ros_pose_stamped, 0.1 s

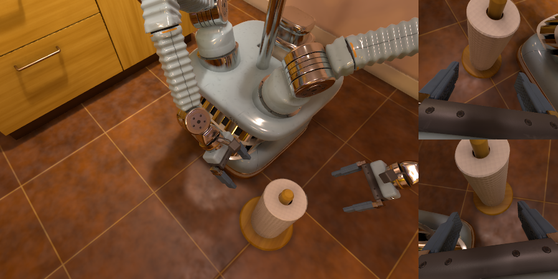R 332 232 337, -22 60 -77, 94 34 -1, 94. L 154 479 331, 52 -44 -73, -62 -79 4, 94. Camera 601 405 1018, -35 -39 -85, -74 67 0
right_pose: {position: {x: 0.3323, y: 0.2324, z: 0.3367}, orientation: {x: -0.543, y: -0.768, z: -0.190, w: 0.280}}
right_gripper: {position: 0.0940}
left_pose: {position: {x: 0.1539, y: 0.4791, z: 0.3306}, orientation: {x: 0.880, y: -0.298, z: 0.343, w: 0.136}}
left_gripper: {position: 0.0940}

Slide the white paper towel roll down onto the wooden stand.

finished: true
